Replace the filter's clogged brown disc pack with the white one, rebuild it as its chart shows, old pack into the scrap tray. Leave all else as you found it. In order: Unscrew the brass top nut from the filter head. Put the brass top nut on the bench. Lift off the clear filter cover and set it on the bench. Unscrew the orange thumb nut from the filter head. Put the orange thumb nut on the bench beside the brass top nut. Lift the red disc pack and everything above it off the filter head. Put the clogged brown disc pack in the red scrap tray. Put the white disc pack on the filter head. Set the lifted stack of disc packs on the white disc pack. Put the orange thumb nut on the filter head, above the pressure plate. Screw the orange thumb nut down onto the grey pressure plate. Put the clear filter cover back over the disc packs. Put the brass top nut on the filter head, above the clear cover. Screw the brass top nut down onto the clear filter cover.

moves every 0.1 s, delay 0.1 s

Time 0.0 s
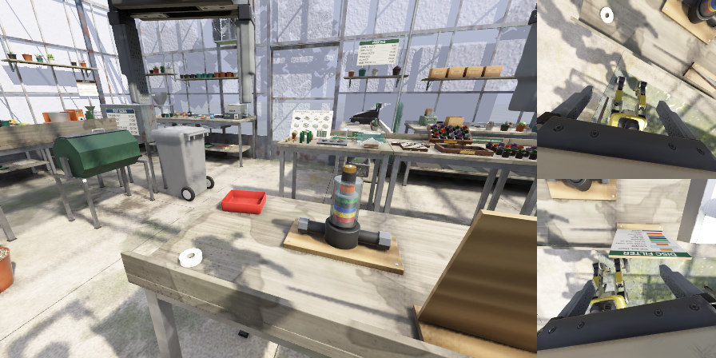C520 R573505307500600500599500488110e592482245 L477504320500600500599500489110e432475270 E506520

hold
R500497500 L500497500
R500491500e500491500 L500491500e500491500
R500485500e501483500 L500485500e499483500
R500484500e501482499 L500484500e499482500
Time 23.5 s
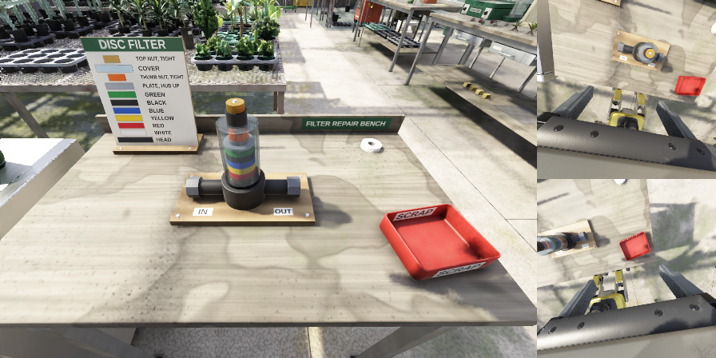C544 R565497316500600500600500499110e590474256 L468496319502600500600498500110e427467265 E500543

L516501502501496489500
L521501502500495486500
L525499503499494483500
L528496503498492480500e491503501
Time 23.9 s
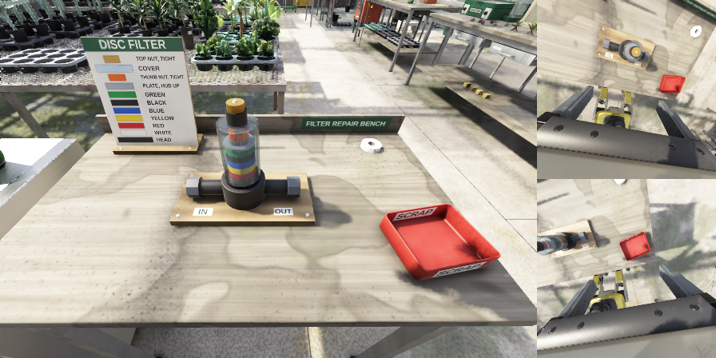C544 R565497316500600500600500499110e590474256 L476497320518598501598482505110e425468266 E500543

L531492502497490478500
L533487501495488475500
L534482501492487472500
L533475501489485470500
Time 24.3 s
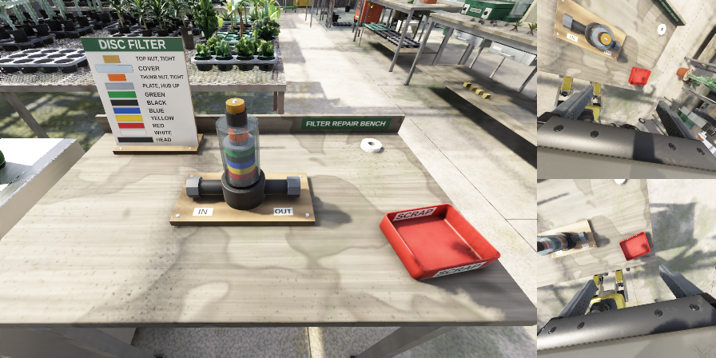C544 R565497316500600500600500499110e590474256 L489493321549587502585451521110e420470266 E500543

L531468501486484468500e484507501
L526462502482483467500e484507500
L520456505478482465500
L512452509474482464500
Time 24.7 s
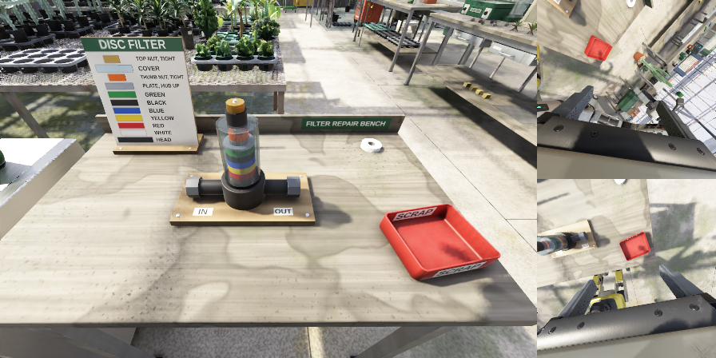C544 R565497316500600500600500499110e590474256 L503480321584555502546428552110e413473267 E500543

L503450513470483464500
L494450517466483463500
L484453522463484463500
L474459527461485463500
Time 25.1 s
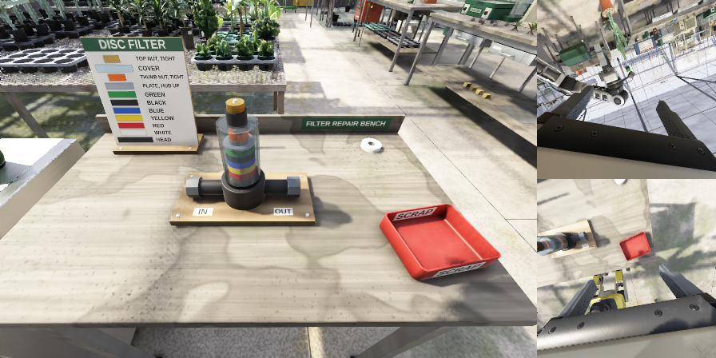C544 R565497316500600500600500499110e590474256 L505458326599506514491452587110e405478268 E500543

L466468531458486462500
L460479533456487462500
L455491535455489463500
L453504534454490464500
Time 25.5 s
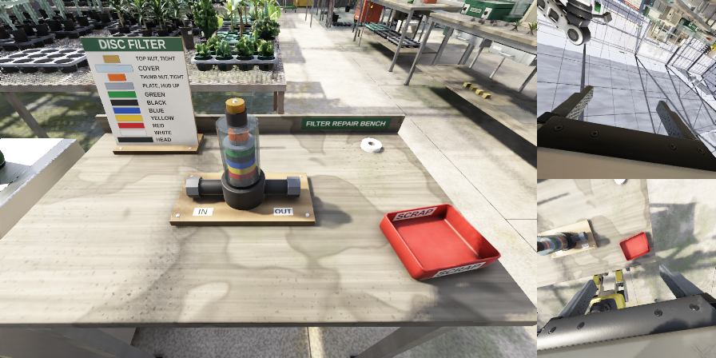C544 R565497316500600500600500499110e590474256 L491444340585471544464527589110e396485268 E500543

L453518531454491465500
L455530526454491466500
L458540521455490467500
L462549513456490470500e485517496
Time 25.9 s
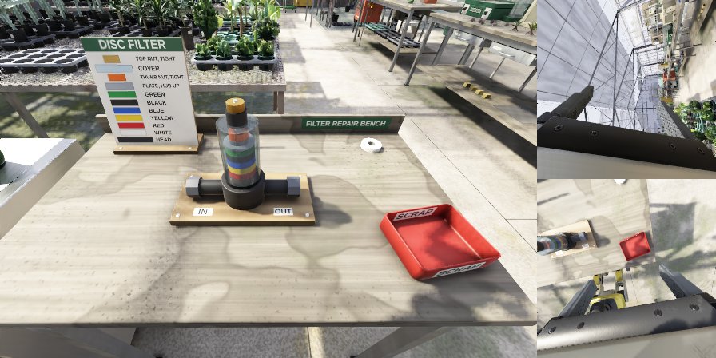C544 R565497316500600500600500499110e590474256 L470451353560475576488591540110e389491266 E500543

L467555505456490472500e486517495
L472558496458490474500e487515494
L477559488460490477500e488515493
L480558480461490480500e489514493
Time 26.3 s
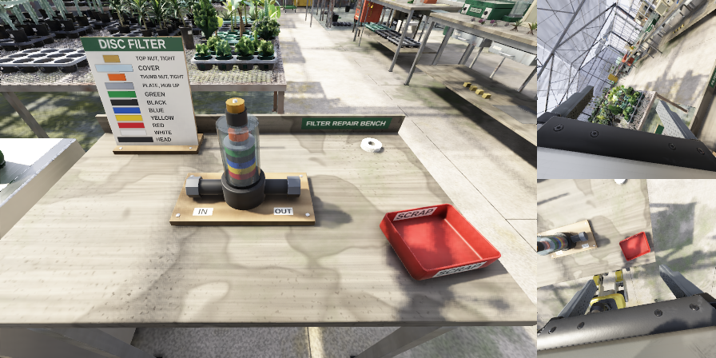C544 R565497316500600500600500499110e590474256 L456474356543510590529592476110e382499264 E500543

L483556475463490483500e490513493
L486552470466490486500e492512494
L488547467468491489500e493512494
L489541465470491492500e494510495
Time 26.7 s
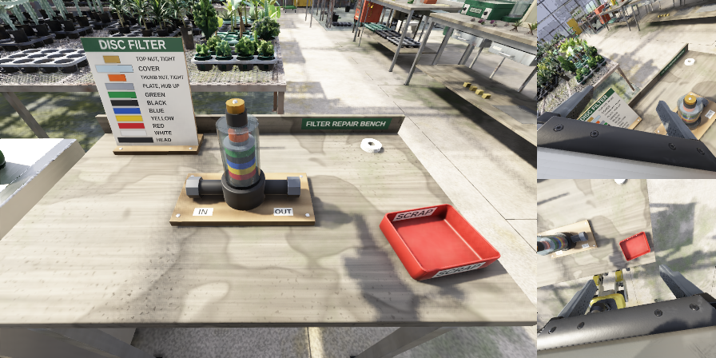C544 R565497316500600500600500499110e591474256 L448499345538548579557555440110e377506260 E500543

L490536465473492494500
L491531466476493495500
L492526469479493497500
L493521472482494498500
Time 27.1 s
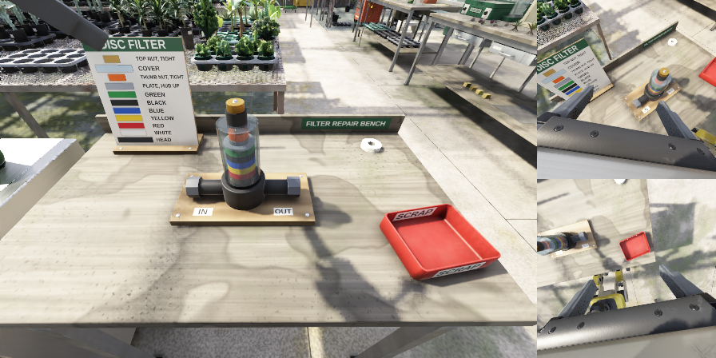C544 R565497316500600500600500499110e590474256 L443516329536573558570521432110e374510257 E500543

L494516475485496499500
L495512479488497500500
L496509485491497500500
L497506490494498500500
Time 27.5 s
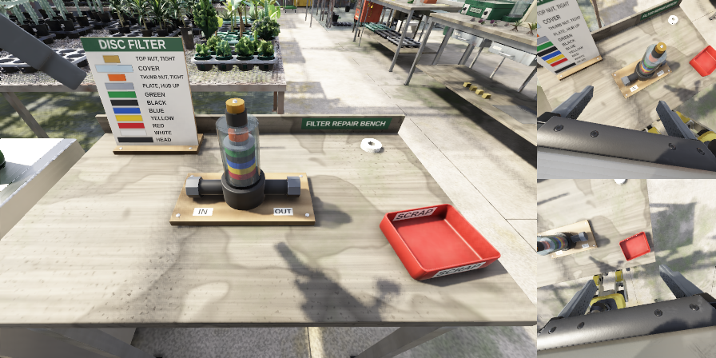C544 R565497316500600500600500499110e590474256 L440523318533584542575503434110e373512255 E500543

L498503495
L499501498
hold
hold
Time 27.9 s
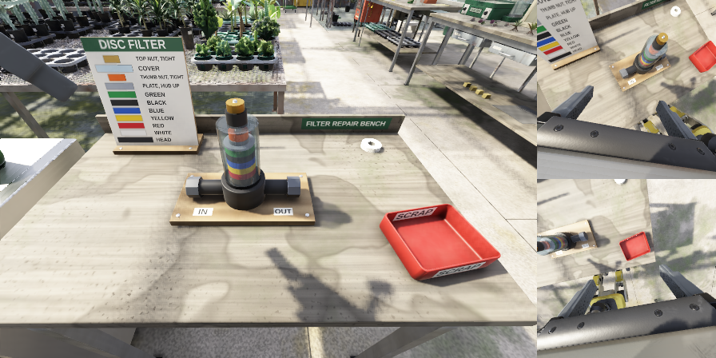C544 R565497316500600500600500499110e590474256 L439525315533586538576500435110e373513255 E500543

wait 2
R501499500501501500500
R503498499502502500500
R506497498502503501500
R508496497503505501500
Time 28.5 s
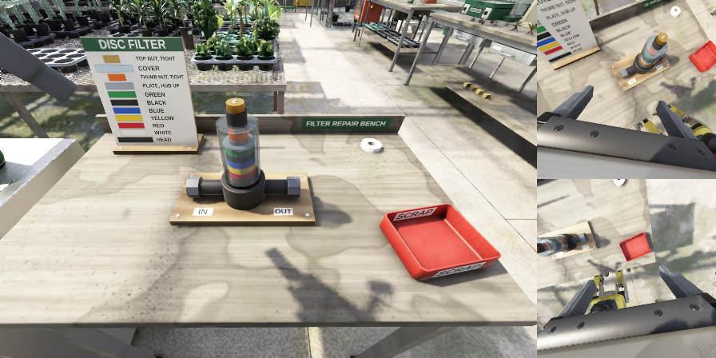C544 R566497316500600502600500497110e591474255 L439525315533586539576500435110e373513255 E500543

R510495497504506501500e504499488
R511494496505507502500e505499485
R512493495506508502500e507500483 L500500500
R515493494507509502500e508501482
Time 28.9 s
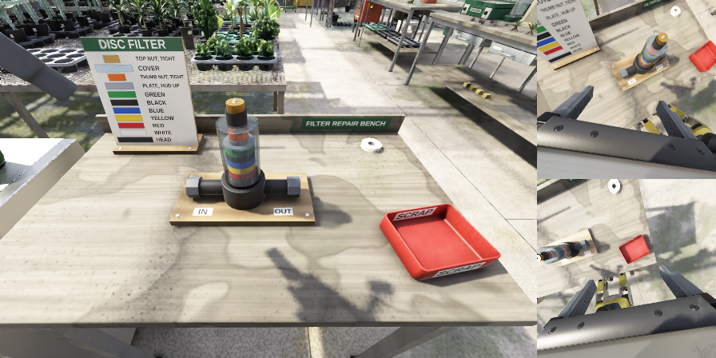C544 R570495314498600508599503488110e593474251 L439525315533586538576500435110e373513255 E500543

R517492493508510503500e510503480
R518492492508512504500e510504479
R520492492508512505500e511505477
R521492491509512506500e512507476
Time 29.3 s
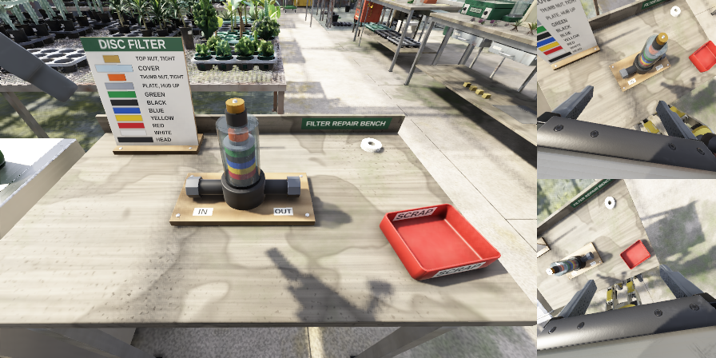C544 R577491311496598520596510473110e597475242 L439525315533586538576500435110e373513255 E500543

R522493490510513507500e513510475
R522494490510514507500e512512474
R522495490510513508500e513513474
R521496489510513510500e514516475
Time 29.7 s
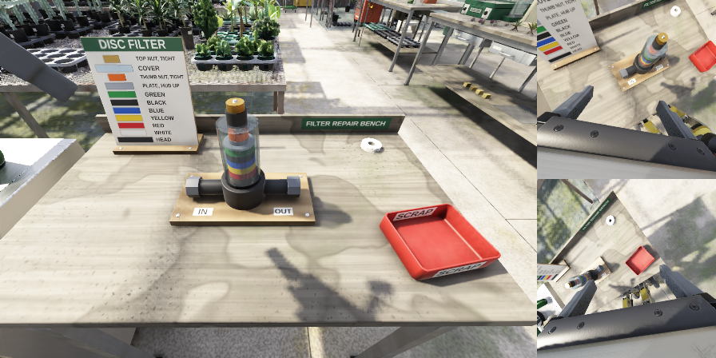C544 R587488307491593535587524457110e603479230 L439525315533586538576500435110e373513255 E500543

R521498490510513511500e514519476
R521499491510512512500e514522477
R519500492510512513500e514524479
R517501493510511514500e514527481
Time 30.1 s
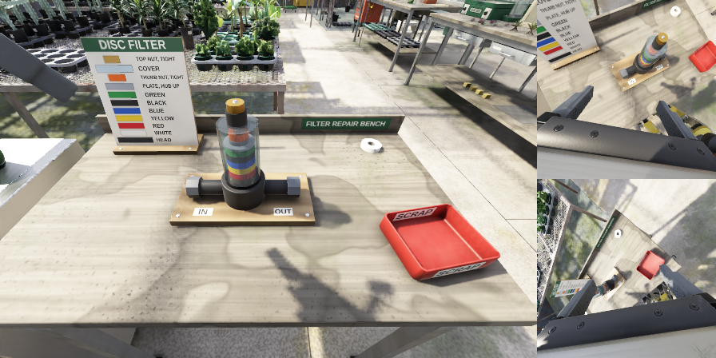C544 R596487302485584552572546447110e609488219 L439525315533586538576500435110e373513255 E500543

R514502495510510515500e513528483
R511502497510509516500e513529486
R507502499510507516500e513531490
R504502501510506516500
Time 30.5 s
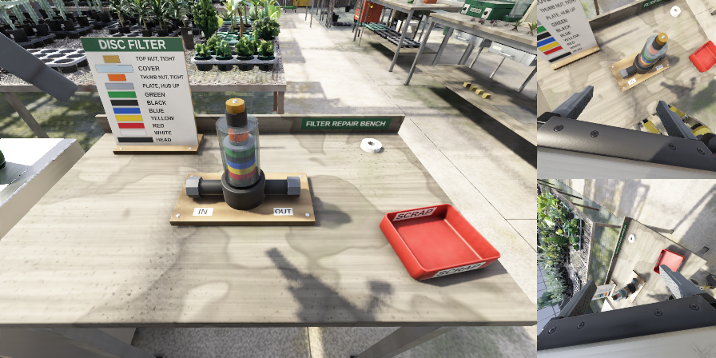C544 R602488300476570568550569447110e615501212 L439525315533586538576500435110e373513255 E500543

R501501503509505517500
R496499505508503517500
R491498507508501516500e510528506
R487496507508499516500e510528510
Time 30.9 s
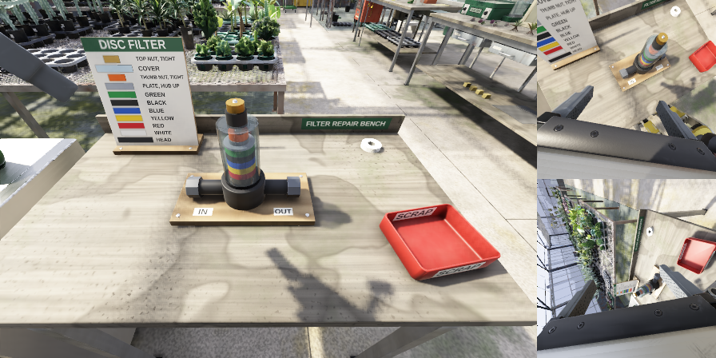C544 R602488301466551579526586455110e620514210 L439525315533586538576500435110e372513255 E500543

R484493507508498516500e509526513
R479490507507497515500e508523516
R475488507507496514500e507519519
R472486505506495513500e506516520
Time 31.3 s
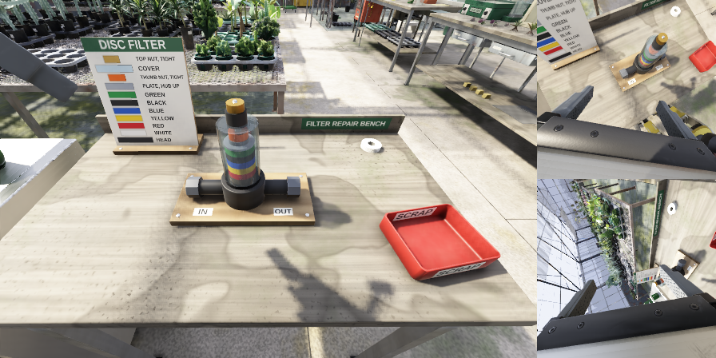C544 R595485304453532583505594467110e624526216 L439525315533586539576500435110e373513255 E500543

R469483503506493512500e505511521
R466482500506492511500e505509521
R463481498505492509500e503505522
R462481495505492508500e503500521
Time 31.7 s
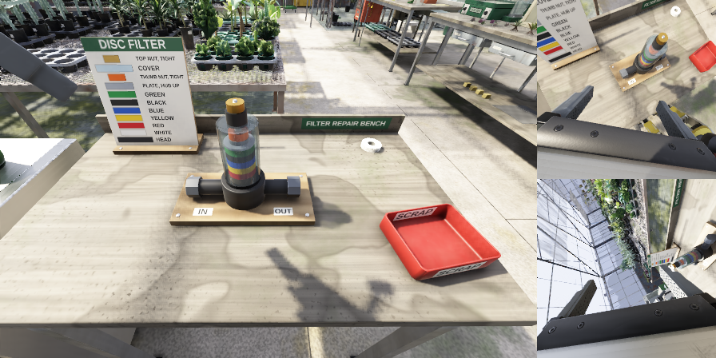C544 R581478306441514580490596475110e626531225 L439525315533586539576500435110e373513255 E500543

R461482492505492507500e501498519
R461482489504491506500e500496519
R460485488503491505500e499493520
R453499488497489500500e498488520 Le500501500
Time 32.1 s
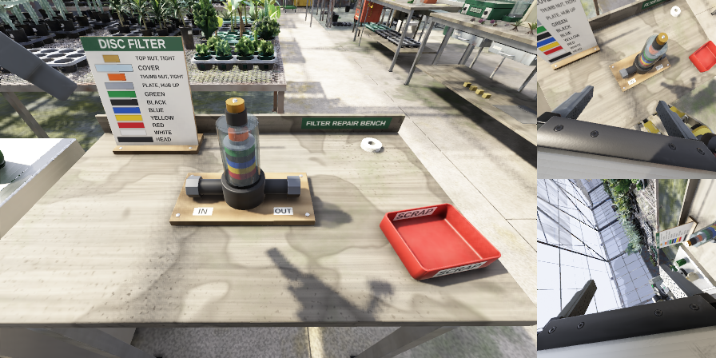C544 R564470303431502572482596480110e627530235 L439525315532586539576500435110e373513255 E500543

R443528490484486491500e495479525
R435558488473485481500e493474530
R446570485470488475500e490472529
R463569481471491473500e489473526
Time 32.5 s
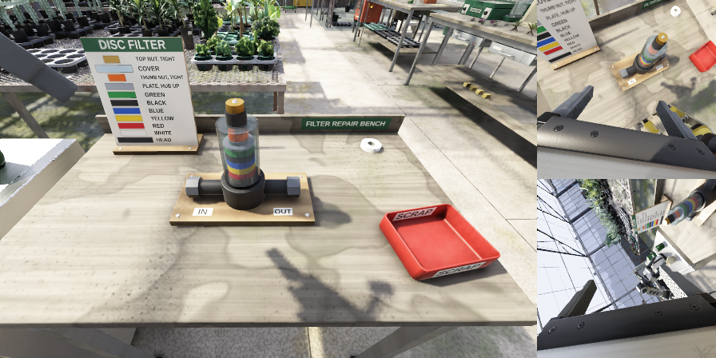C544 R540481298420525555499591458110e625522246 L439525315532586539576500435110e373513255 E500543

R477564478475494472500e487472521
R488558477478497472500e487474517
R498550477481499473500e486475515
R505542478484501474500e486476512
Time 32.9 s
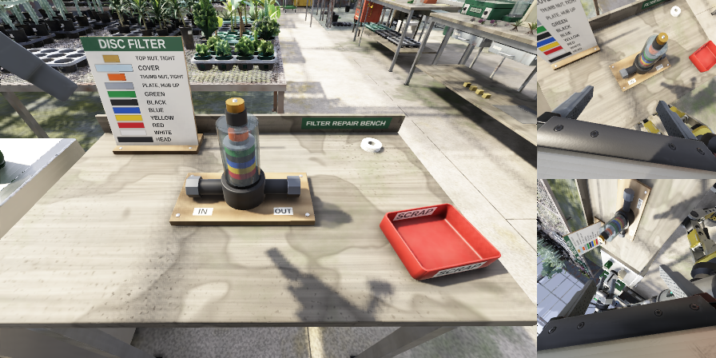C544 R528510289437573528536559428110e620510255 L439525315532586539576500435110e373513255 E500543

R509535481486502475500e486477510
R512529483489502477500e487480507
R514523485491502480500e488483504
R514517487493503482500e490485503
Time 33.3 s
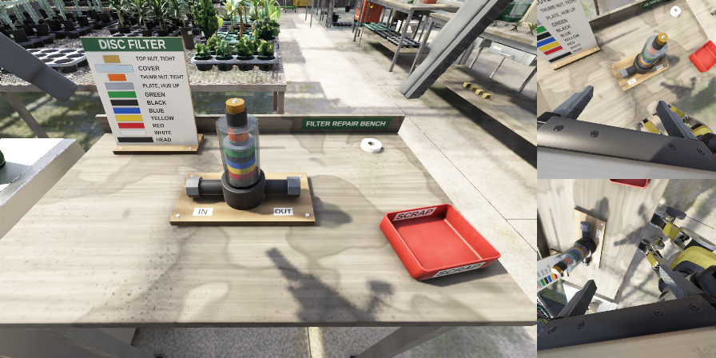C544 R532526280470595510551525417110e614501260 L439525315533586539576500435110e373513255 E500543

R513512490494503485500e491487503
R511509492496502488500e492489501
R509507494497502490500
R506504496498501493500
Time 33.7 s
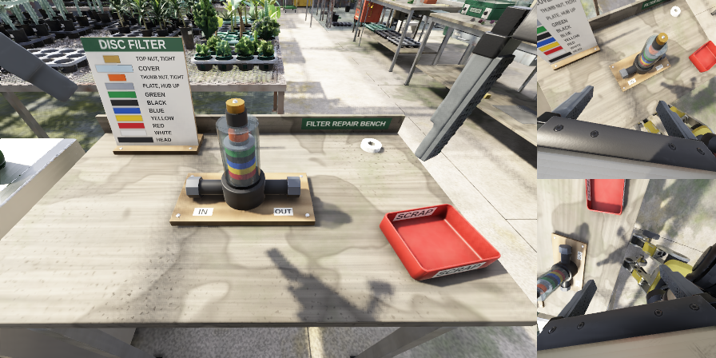C544 R538532276494600502551505414110e610495261 L439525315533586539576500435110e373513255 E500543

R503501498
hold
R500500500500500500500
hold
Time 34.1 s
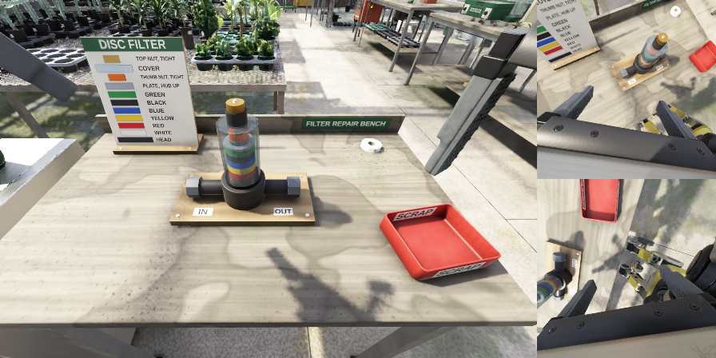C544 R539533274500600500550500413110e609494261 L439525315533586539576500435110e373513255 E500543

hold
R495491506500502500494 L508508506502501499486
R489481513500504500483 L518518512504502496464
R480480523500505500500 L524526517506503494500
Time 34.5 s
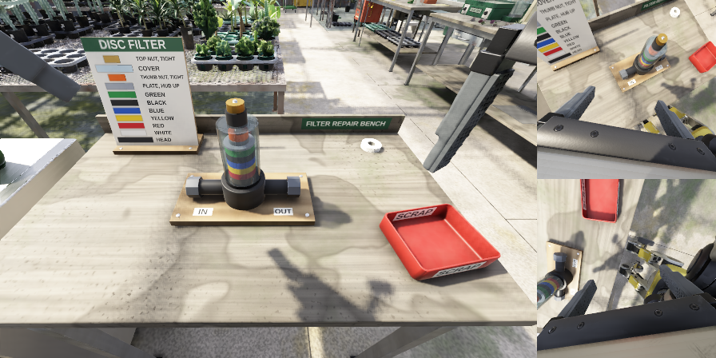C544 R538532275500600500549500413108e607493262 L441526316533586540576501435096e372514255 E500543

R473484531500506500490 L528530520508503493491
R469489536500506500500 L531531522508503493500
R468493538500506500490e466485520 L530530521507504493500
R468496538500507500500 L524524516506503494500
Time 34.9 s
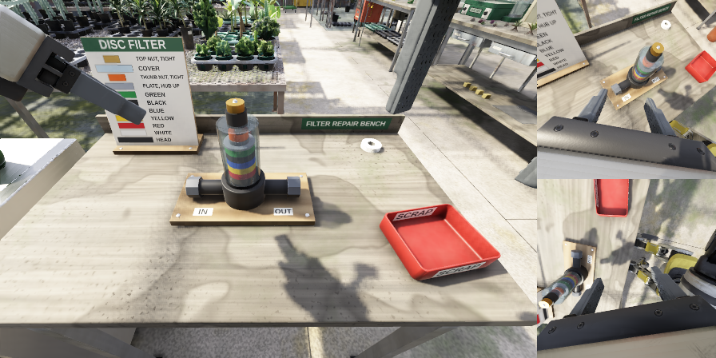C544 R528524288500600500541500409083e596485270 L453539325543578546573500432065e373517259 E500543

R468497537501507501489 L517517511505502495500
R468499537501506501500 L509509506
R468501538501506500490
R468502538500507500500
